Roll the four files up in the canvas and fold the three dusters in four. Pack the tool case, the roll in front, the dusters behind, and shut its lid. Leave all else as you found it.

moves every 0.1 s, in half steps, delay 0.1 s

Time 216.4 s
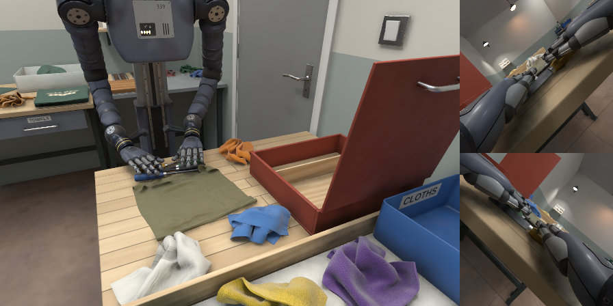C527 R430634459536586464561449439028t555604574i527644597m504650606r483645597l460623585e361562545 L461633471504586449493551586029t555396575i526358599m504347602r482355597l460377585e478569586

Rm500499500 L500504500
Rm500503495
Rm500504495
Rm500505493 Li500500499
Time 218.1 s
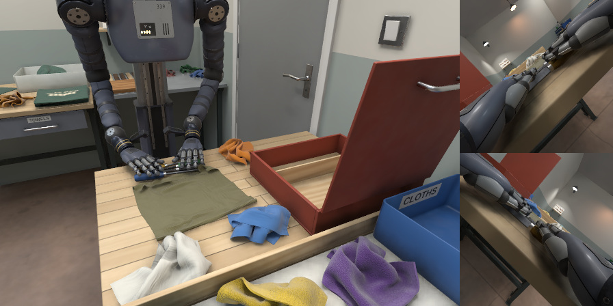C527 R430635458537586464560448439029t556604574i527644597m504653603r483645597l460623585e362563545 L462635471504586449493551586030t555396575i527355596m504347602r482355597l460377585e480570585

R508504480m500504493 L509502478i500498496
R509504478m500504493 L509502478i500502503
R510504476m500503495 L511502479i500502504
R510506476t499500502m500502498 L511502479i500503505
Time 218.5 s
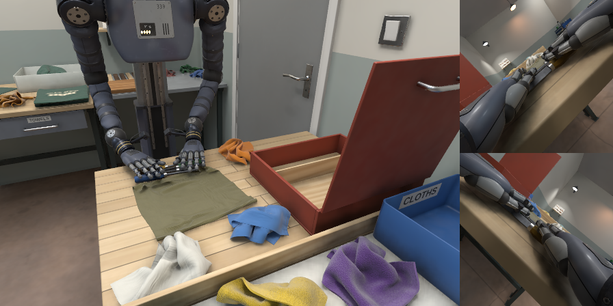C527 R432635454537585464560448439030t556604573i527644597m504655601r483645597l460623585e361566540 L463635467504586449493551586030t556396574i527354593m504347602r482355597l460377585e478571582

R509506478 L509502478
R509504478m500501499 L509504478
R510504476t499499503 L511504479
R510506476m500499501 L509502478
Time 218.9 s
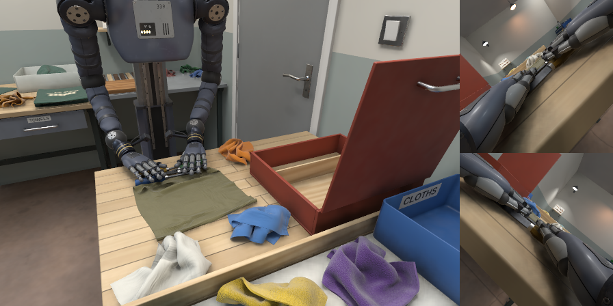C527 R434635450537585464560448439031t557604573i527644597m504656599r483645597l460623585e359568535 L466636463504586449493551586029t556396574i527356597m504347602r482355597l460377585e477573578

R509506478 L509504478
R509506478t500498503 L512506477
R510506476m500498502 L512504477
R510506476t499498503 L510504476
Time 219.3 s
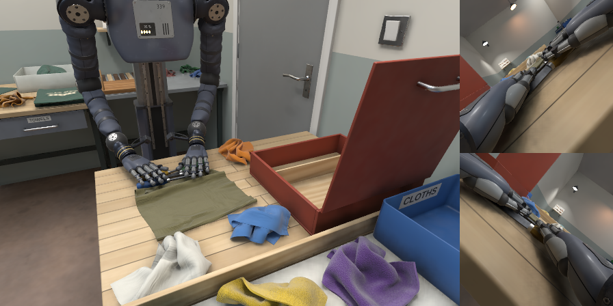C527 R437635445538585464560448440030t557604574i527644597m504655601r483645597l460623585e357571529 L468636458504586449493551585029t556396573i527356597m504347602r482355597l460377585e475574575

R510506476t497499503 L509506478
R509508475 L509506478t499501502
R509508475t498499503 L511506479
R509508478t498499503 L512506477
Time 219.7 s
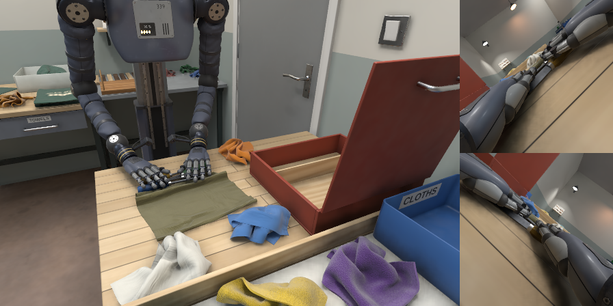C527 R438635441538585464560448440030t557603574i527644597m504653602r483645597l460623585e355573522 L470636454504586448493552585029t556396573i527356597m504347602r482355597l460377585e474576571

R510508476 L512506477
R510508476 L511506479
R508508481t497499503 L508508484t499501502
hold
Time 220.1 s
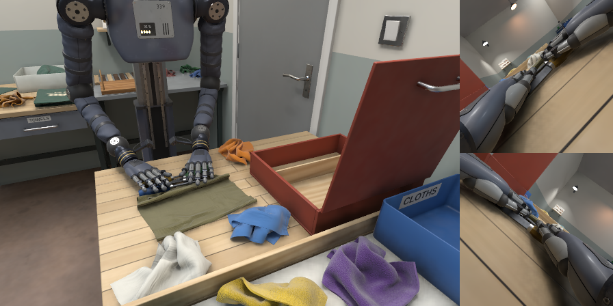C527 R441635437538585464560448440030t557604574i527644597m504653602r483645597l460623585e354574516 L472636449504586448493552585029t556396574i527356597m504347602r482355597l460377585e478577567

R497510496t497499504 Lt498501503
Rt500498504
Rt499498504
Rt497499504
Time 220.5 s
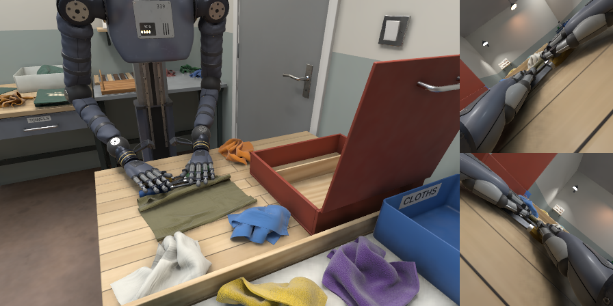C527 R441635436538585464560448440030t557604574i527644597m504653602r483645597l460623585e354574515 L472636449504585448493552585029t556396574i527356597m504347602r482355597l460377585e478577567

L501506498
R496498498 L502494501
R494480499 L503478504501498498500
R492454498t497499503 L504452505
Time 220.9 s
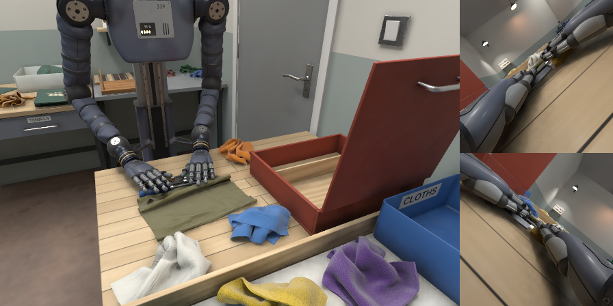C527 R440633436537586464560449439031t554603577i527644597m504653602r483645597l460623585e349573512 L473634449504586448493552585030t555397576i527356597m504347602r482355597l460377585e481577568

R489428499502502501500t499501500 L505428507502498501500t500499499
R486418493506506505500t501501498 L515418510510494503500t501499498
R483420484512510511500t502501498 L523420508516490504500
R481424476516512513500e456464404 L528422503520488504500
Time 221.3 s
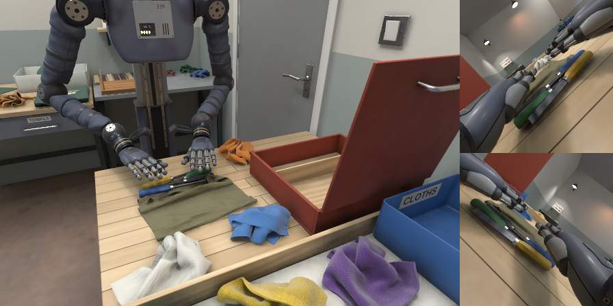C527 R437617434532589466559454434030t555603576i527644597m504653602r482645597l460623585e334567494 L476617451505589454488546588029t555396575i527356597m504347602r482355597l460377585e498575569

R479426475516512513500t499501499e470468416 L529422502520488504500
R477426474516512513500t502500499 L530422502520488504500
R479424475516512513500t501500499 L532422503520488504500e534500461
R484434478514510512500t502500499 L528432503519490503500e525502461
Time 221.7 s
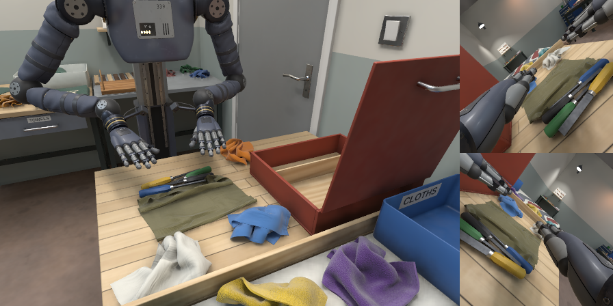C527 R433603430522594473557466426030t555604575i527644597m504653602r483645597l460623585e329561478 L481603452506594466480534592029t555396575i527356597m504347602r482355597l460377585e508574563

R489452483511508508500 L520450504515492501500e512502468
R492472489506504505500t500500499 L511472501
L504488500
Rt499500500
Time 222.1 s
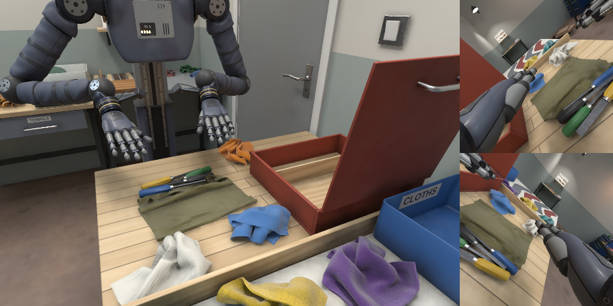C527 R430594427515597479556474421030t556604574i527644597m504653602r483645597l460623585e330559473 L485594453506597475475526593029t555396575i527356597m504347602r482355597l460377585e510574559

L500500500
hold
hold
hold
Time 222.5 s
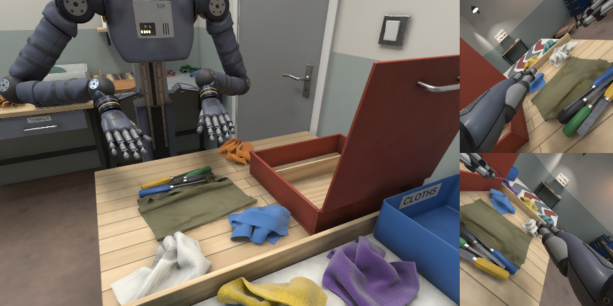C527 R430594427515597479556474421030t556604574i527644597m504653602r483645597l460623585e330559473 L485594453506597475475526593029t555396575i527356597m504347602r482355597l460377585e509574559

L501500498
hold
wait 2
Lt506504502i499503503m500501501
Lt521523514i498508509m500507507r501503504l500501501
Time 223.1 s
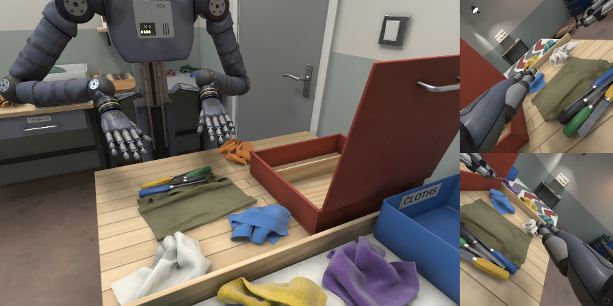C527 R430594427515597479556474421030t556604574i527644597m504653602r483645597l460623585e330559473 L485594452506597475475526593030t558398576i527358599m504347603r482355597l460377585e509574558

Lt520553533i496523520m500521516r502510510l502504505
Lt495580545i495532523m500535519r504525519l506508509
Lt449592538i496525516m500533515r504527518l510514514
Lt445568520m500525507r503521512l509514512
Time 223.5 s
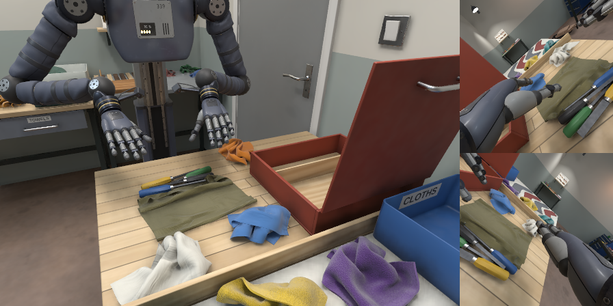C527 R430594427515597479556474421030t556604574i527644597m504653602r483645597l460623585e330559473 L485594452506597475475526593084t547486625i521390622m504383624r486381617l468388596e509574558

Lt460538503i499508503m500513503r501514506l506511508
Lt482516497i500503501m500507501r501510504l502505504
Lt491507497l501502501
Rt506497502i500497503m500499501 Lt494504499l501501501
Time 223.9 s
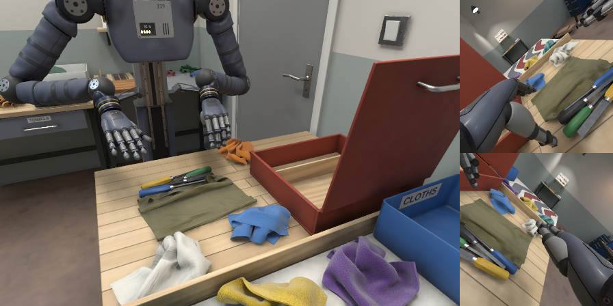C527 R430594427515597479556474421030t556604574i527644597m504653602r483645597l460623585e330559473 L485594452506597475475526593096t518511624i521398625m504393625r487392621l471395602e509574558

Rt520477514i498488512m500492508r500497504l500499501 Lr500501500l501500500
Rt520448533i496479518m500479516r502487512l502496505 Ll501501500
Rt495421545i495472521m500468518r503479517l505493508 Ll501500500
Rt450408537i496473516m500465514r504475517l509487513 Ll500499499
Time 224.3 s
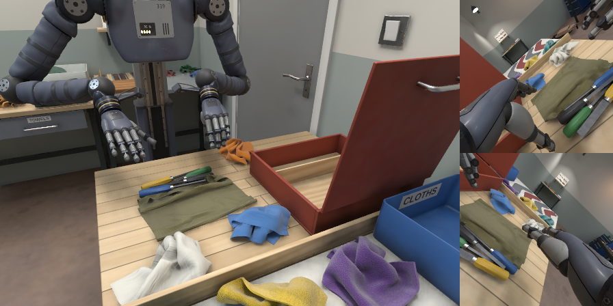C527 R430594427515597479556474421054t576559604i523624615m504633617r484633608l462620589e330559473 L485594452506597475475526593096t515512623i521398625m504393625r488393622l473398604e510574558

Rt444431520m500476507r503475513l509486512
Rt457461504m500485504r502482508
Rt481484497l503494504
Rt493493498
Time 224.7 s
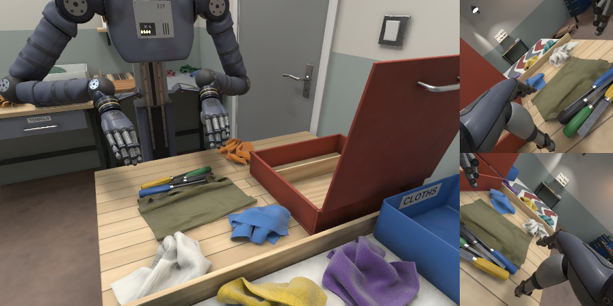C527 R430594427515597479556474421096t519491624i521602625m505607625r487608621l471605601e330559473 L485594452506597475475526593096t515512623i521398625m504393625r488393621l473399604e510574558

Rt496496499l501499501
hold
hold
hold
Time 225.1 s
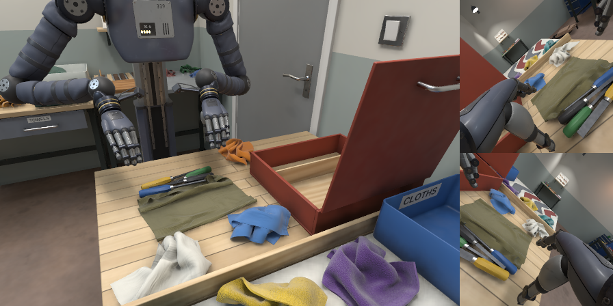C527 R430594427515597479556474421096t515487623i521602625m505606626r487607622l472604602e330559473 L485594452506597475475526593096t515512623i521398625m504393625r488393621l473399604e509574558

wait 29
R512508511505500503500t500510502i500494500m499492500r500491500l501494503 L511502510506498501500t500487501i500506500m500509500r500509500l499505503
R527518521511502506500t500514502i500490500m499488500r500488500l501491505 L522504523512496504500t500484501i500510500m500513500r500512500
R545530530517502511500t500514501r500489500 L535506537516496504500i500510500m500512500r500512500l500505503
R556540539521502516500t500509500i500491499m500489499r500489500l500494503 L542508545520496506500i500503499m500505500r500505500l500504502
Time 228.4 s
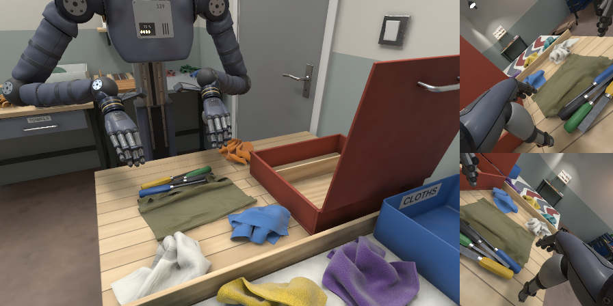C527 R434597430512598484555480419084t515497624i521594626m504597626r487598622l472598606e337565473 L488594456505598480473520594080t515500624i521406626m505403625r488403622l472404607e512573560

R555552541521502516500i500489500m500489500r500489500l500492503 L538508540518496505500i500503500m499505500r500505500
R547560536519502512500i500488500m500488500r500489500l500491502 L526506527513498505500
R530554525511500508500t499501498i501495500m500490500r500490500l500490501 L513502514m500503500
R517542516507500504500t499508499i501496500m500495500r500495500l500495500 L503500504503500499500
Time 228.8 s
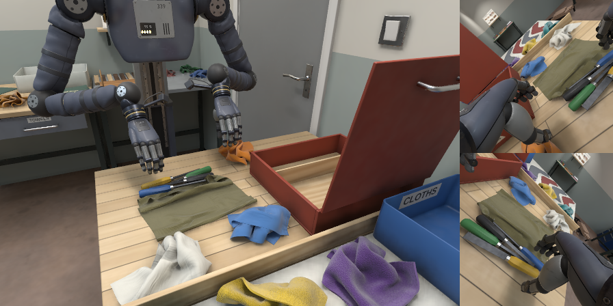C527 R444608439502600498556498417064t516504625i521581625m504584626r487585622l473587609e351572474 L495596464502600491471509595072t515497624i521409625m504409625r488409621l472407608e517570564

R506524505504500502500t500503500i500498500m500499500r500496500l500496500
Rt501514499i500490499m500497499
Rt500505500i500499500m500499500
Rm500499500
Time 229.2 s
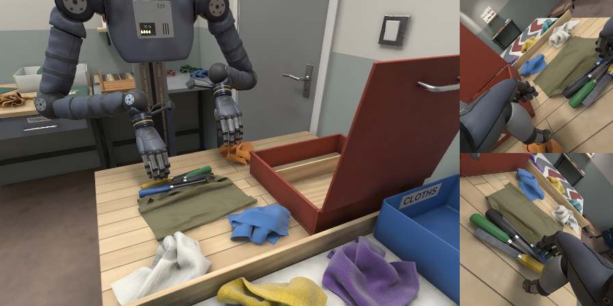C527 R446613440500600500556500417047t515515624i521575625m504579625r487580622l472582609e352573475 L495596464502600492471508595072t515497624i521410626m504409625r488409621l472407608e517570563

hold
hold
hold
L499498502
hold
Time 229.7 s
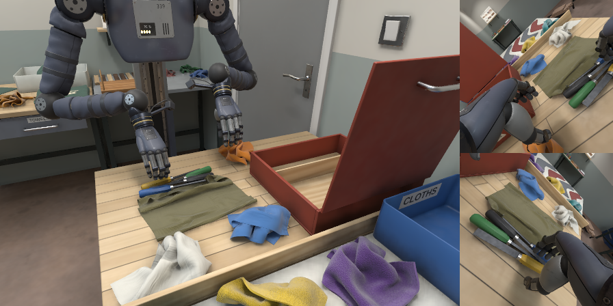C527 R446613440500600500556500417050t515514624i521579625m504580625r487580622l472582609e352573475 L495596464502600492471508595072t515497624i521410626m504409625r488409621l472407608e517570563

hold
hold
R499510502
R499518502
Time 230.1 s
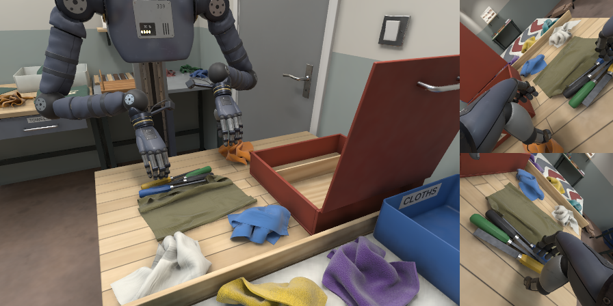C527 R445614440500600500556500417050t515514624i521579625m504580625r487580622l472582609e352573475 L495596464502600492471508595072t515497624i521410626m504409625r488409621l472407608e517570564

R499522502e496500498
R499518502
R499510502
hold
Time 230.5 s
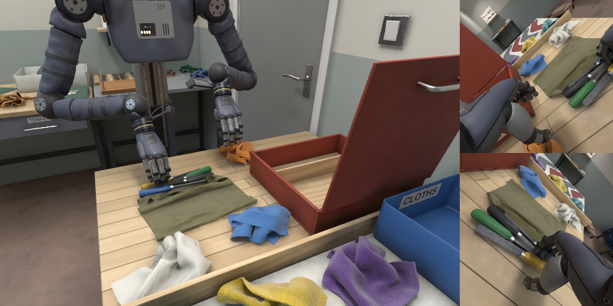C527 R445617440500600500556500417050t515514624i521579625m504580625r487580622l472582609e352573475 L495596464502600492471508595072t515497624i521410626m504409625r488409621l472407608e517570563

hold
hold
R498504504t500508500i500492500m500492500r500491500l500492500
R495508504t500512500i500488500m500488500r500488500l500488500
R495510506i500491500m500488500r500487500l500488500
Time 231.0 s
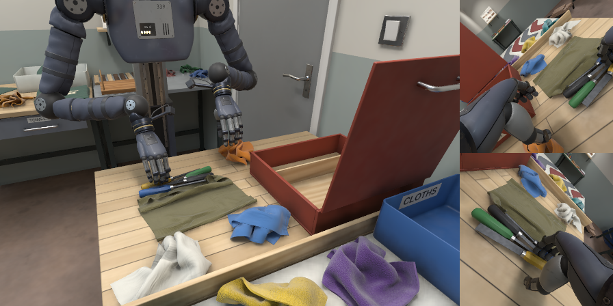C527 R445618441500600500556500417043t515517624i521575626m504576625r487576622l472578609e351573476 L495596464502600492471508595072t515497624i521410626m504409625r488409621l472407608e517570563

R496510507t500511500i500505500m500488500r500488500l500488500
R496512507i500505500m501500500r500495500l500494500
R495512506t500505498i500493499m500499499r500497500
Rt501505498i499487499m500500499r500498499l500498500
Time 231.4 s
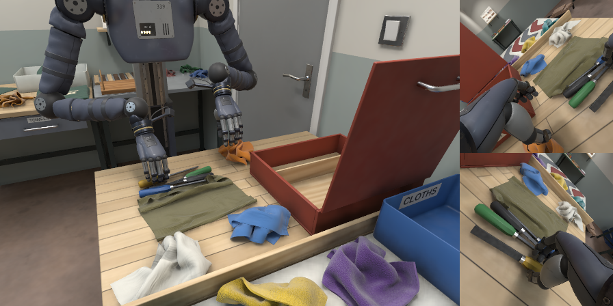C527 R444620442500600500556500417025t515530624i521573626m504567625r487564622l472565609e350573478 L495596464502600492471508595072t515497624i521410626m504409625r488409621l472407608e517570563

Rt501505498i499488498m500497499
Rt501506499l500498500
Rt501509498i500494499m500497500l500498500
Rt501510497
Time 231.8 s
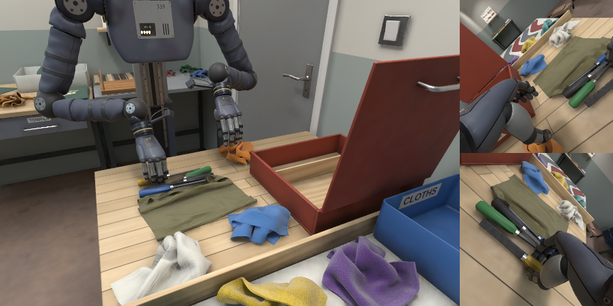C527 R444620442500600500556500417020t515530624i521565625m504564624r487562621l472563609e350573478 L495596464503600492471508595072t515497624i521410626m504409625r488409621l472407608e517570563

Rt501511497i500493499m500497500
Rt501513497i500491498m500496499l500498500
Rt501513496i500490497m500495498
Rt501515495i500489497
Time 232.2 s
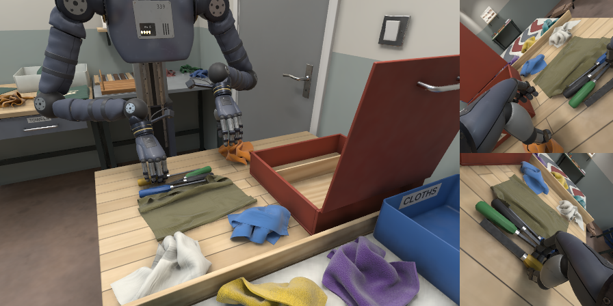C527 R444620442500600500556500417019t515531624i521565626m504564625r487562621l472561609e350573478 L495596464502600492471508595072t515497624i521410626m504409625r488409621l472407608e517570563

Rt501517495i499488497m500494498r500498500l501499500
hold
Rt501519494i499487496
R500498500t502520493r501497499 L498500499500498500500
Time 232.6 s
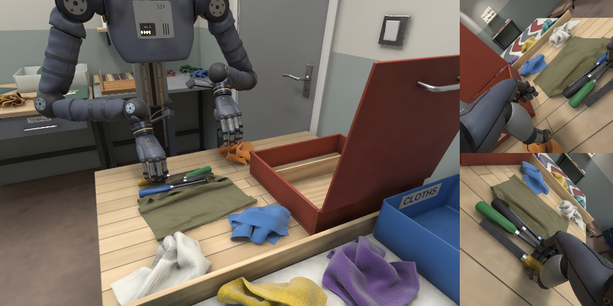C527 R444620442500600500556500417018t515531624i521565626m504563625r487561622l473560609e350573478 L495596464503600492471508595072t515497624i521410626m504409625r488409621l472407608e517570563

R498486499t502521493i500486496m501494498 L497502496
R496472498t502522492 L492504494502496501500
R488458489t502523491i500485495m501493497 L482506486504494502500
R477450479500498500500t502525491i499485495 L474510480504492502500
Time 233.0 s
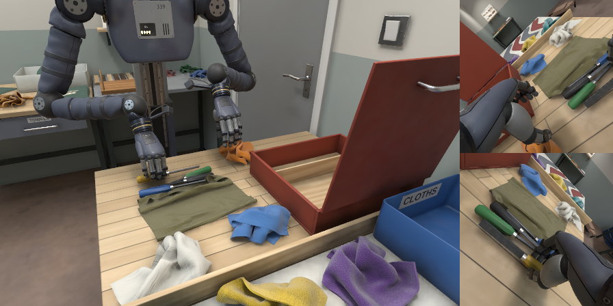C527 R443615441500600500556500417018t516531624i522564626m504563625r488561622l473560609e349572476 L493596462502600493468507594072t515497624i521410626m504409625r488409621l472407608e514572561

R468456467500496500500 L467514476504490502500
R459468458500494500500t502526490i499484495m500492497r500497499 L462514473504490500500
R456474454500494500500t502527489i499483494 L459516474504490500500e460518461
R457476453500494500500t502528488 L462516473504490502500
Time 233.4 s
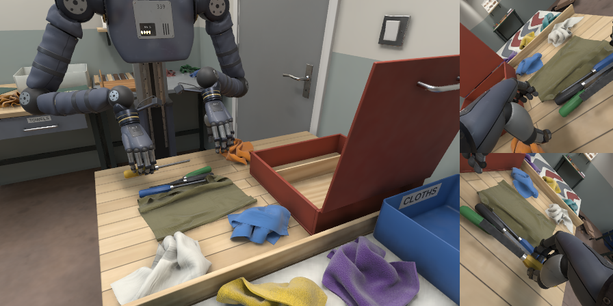C527 R435607433500600500559500419017t516531624i521564626m504563625r488561622l473560609e341566470 L485600457501600496461504592072t515497624i521410626m504409625r488409621l472407608e505577553

R459476453500494500500t502529488i499482494 L464518474502490501500
R460476452500494500500t502528489 L464520474502490501500
R462480448500494500500t502527489e461454466 L465524477502492501500
R463484446500494500500t502526490i499483494 L466528478504494502500e485504469
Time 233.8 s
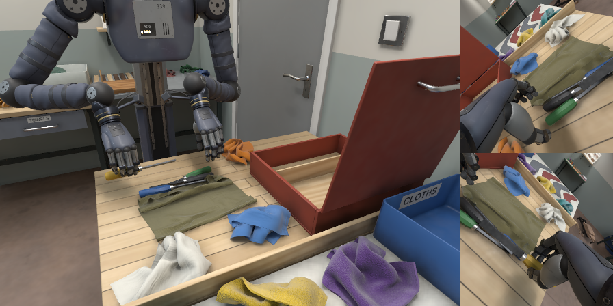C527 R426602423500600500563500422017t516531624i521565626m504563625r488561622l473560609e333557463 L478604452501600498454502589072t515497624i521410626m504409625r488409621l472407608e496579546

R465486443500496500500t501524490i499484494 L468534479504496502500e502500467
R469488443500496500500t501524491i499484495r500498499 L474534480502496501500e496502473
R478490452t501523491 L481530485500496500500e487502486
R484492467500498500500t501524491 L484520492
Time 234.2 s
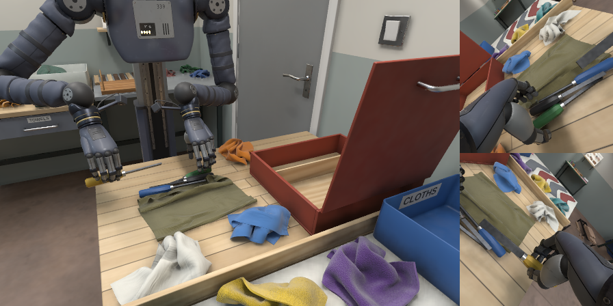C527 R419600410500600500565500424017t515531624i521565626m504563625r487561621l473560609e328550458 L471612447500600500451500587072t515497624i521410626m504409625r488409621l472407608e495580540

R491496484 L492510498
R497498496 L498504499
Rt501523491m500493497
Ri500485495
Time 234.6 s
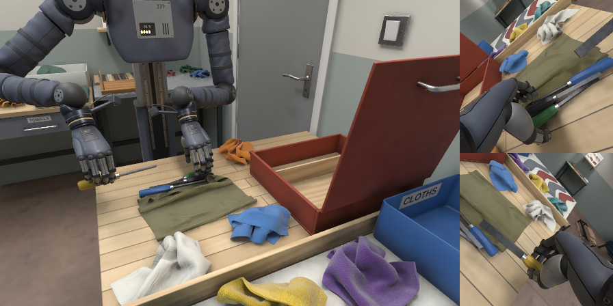C527 R419599409500600500565500424017t515531624i521565626m504563625r487561621l473560609e328549457 L471613447500600500451500587072t515497624i521410626m504409625r488409621l472407608e494580540

Rr500499500 L499500502
L499508502
L500518504502500501500
L502522505
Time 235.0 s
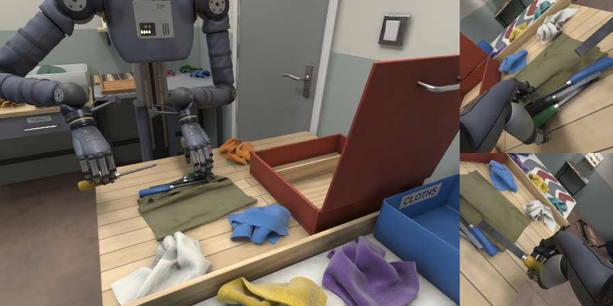C527 R419599409500600500565500424017t515531624i522564626m504563625r487562622l473560609e328549457 L471614447500600500452500587072t515497624i521410626m504409625r488409621l472407608e494580541

L503518504
L501510503
hold
hold
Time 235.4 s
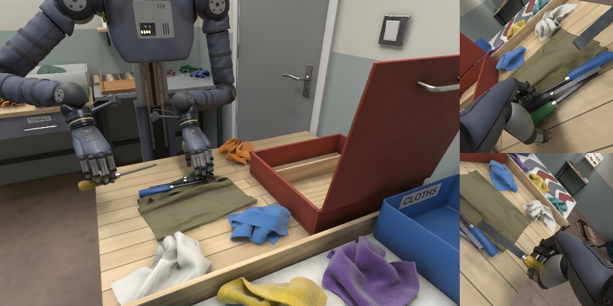C527 R419599409500600500565500424017t515531624i522564626m504563625r487562622l473560609e328549457 L471617448500600501451499587072t515497624i521410626m504409625r488409621l472407608e494580542

hold
L499504502t500490501i500508500m500508500r500509500l500507501
L497508505t500486501i500511500m500512500r500512500l500511501
L496510507t500487500i500511500m500512500r500512500l500513501
L496512507t500490500i500499500m500496500r500512500l500512500
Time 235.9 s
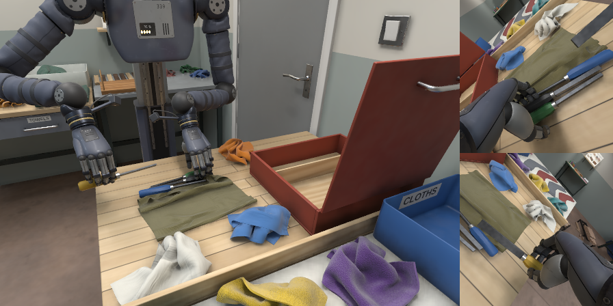C527 R419599409500600500565500424017t515531624i522564626m504563625r487562622l473560609e328549457 L470618448500600500451500587051t515485625i521419626m504419625r488420622l472418609e494580542

L499514506t500503500i501500500m500499500r500504500l500504500
R500500500 L500514504t500496499i500505499m500503499r500501500l500502500
L499508502t500497499r500501500
Lt500494499i500506500m500505500r500501500
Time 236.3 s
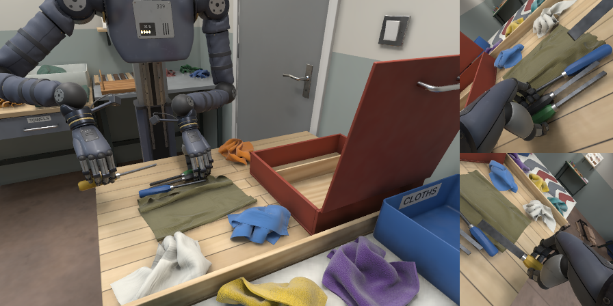C527 R419599409500600500565500424017t515531624i522564626m504563625r487562622l473560609e328549457 L470621449500600501452499587044t515482624i521422625m504421624r488424622l472424609e494580543

Lt500494499i500505500m500504500l500503500
Lt500492499i500506500m500504500
Rt502523491m501492496r500497499 Lt501490499i500507499m500504500r500502500
Lt501489499i500508499m500504500l500502500
Lt501487498i500508499m500504500
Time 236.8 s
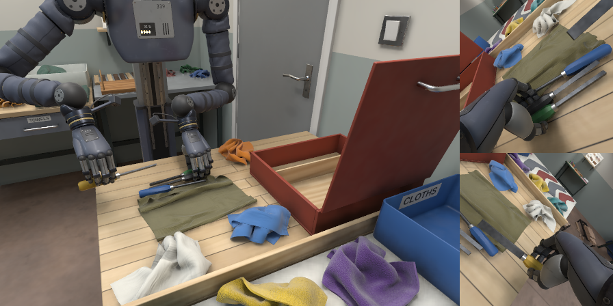C527 R419599409500600500565500424017t515531624i522564626m504563625r487562622l473560609e328549457 L470620449500600501451499587042t515481624i521424625m504424625r488425622l472426609e494580543

Rt502524491i498484495 Lt501486497i500509499m500505499r500502500l500502500
Rt502526490i498483494m500491496 Lt501484497i499510499m500506499
Lt501483497i499511499r500503499
Lt501482496i499511498m500506499
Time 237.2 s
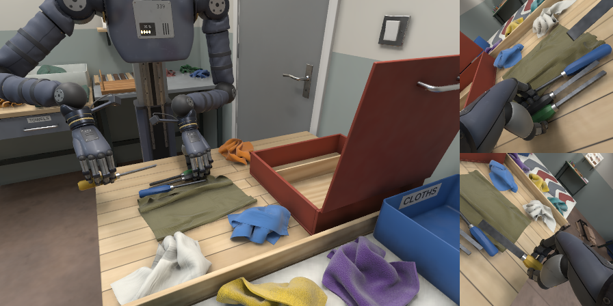C527 R419599409500600500565500424017t515531624i521564626m504563625r487561622l473560609e328549457 L470620449500600501451499587041t515481624i521424626m504425625r487425622l472428609e494580543

Lt501480496i500512498m500507499l501501500
Lt501479495i500513497
Lt501477495m500507498
Lt502476494i500514497m500508498l500501500
Lt502475494
L500498500t502474493i500515497r500503500
L499486502t502473493i499516497m500508498
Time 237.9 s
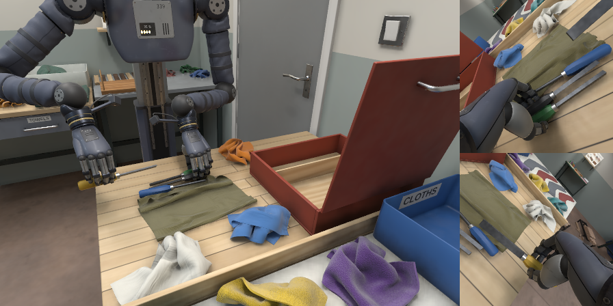C527 R419599409500600500565500424017t515531624i521564626m504563625r487561622l473560609e328549457 L470620449500600501451499587040t516481624i521425625m504426625r487426621l473430609e494580543

L500472500t502472493m500509498
L505458491t502471492i499517497r500504499
L510450481t502469491i500518496e510498472
L518456466t502470491i500517496e530492452
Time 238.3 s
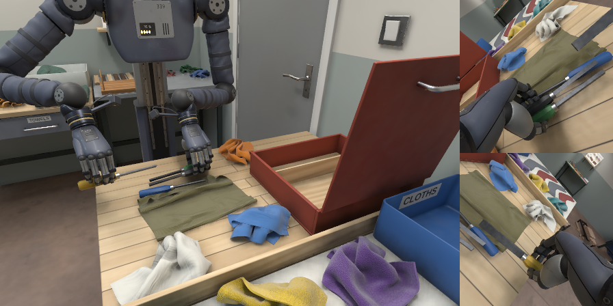C527 R418599409500600500565500424017t515531624i521564626m504563625r487561622l473560609e328549457 L471611447500600500451500587040t516481624i521425626m504426626r487427621l473430609e494580540

L523466456t501473493i500516497m501508498e536490444
L527480449500498500500t501475494i500515497r501503500e523490449
L529492445t501476494i500514497m500507498
L529498445500498500500t501478495i500513497r500502500
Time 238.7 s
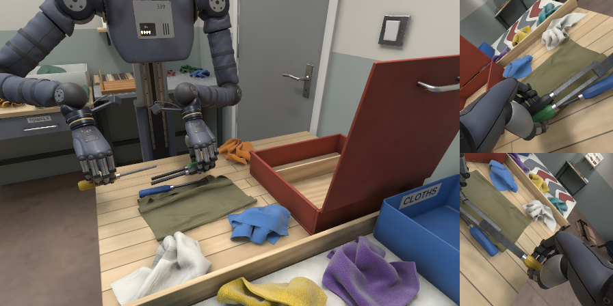C527 R419599409500600500565500424017t515531624i521564626m504563625r487561622l473560609e328549457 L477608437500600501451499587040t516481624i521425626m504426626r488426622l473430609e499577529

L529500445t501479495i499512497m500506498r500503499
L529500445498498499500t501480496i499512498
L530500443
L528508447499498502500t501476494i500514497m500507498
